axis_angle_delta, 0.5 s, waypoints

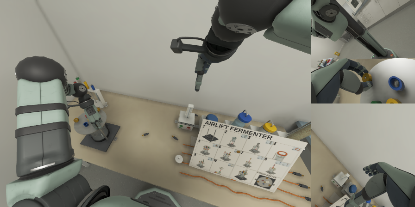R 457 -22 513, 0 0 -100, 100 0 0, 81, tips 13 -10 103, 18 89 104, 3 90 105, -11 90 102. L 357 416 196, 0 0 -100, 57 82 0, 18, tips 13 -24 104, 20 -56 106, 5 -55 105, -8 -35 47. Base. Camera 130 25 718, 66 19 -73, 28 -96 0

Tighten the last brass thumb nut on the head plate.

right position: 0.0 -0.1 0.0; rotation: -0.21 0.98 -0.01 0.1
left position: -0.1 -0.1 0.0; rotation: 0.00 0.00 -1.00 50.9; gripper: 1.6; thumb: -0.1 -0.1 -0.1; index: 0.0 0.2 -0.1; middle: 0.0 0.1 -0.1; ring: 0.0 0.0 0.2
base: 0.0 0.0 0.0
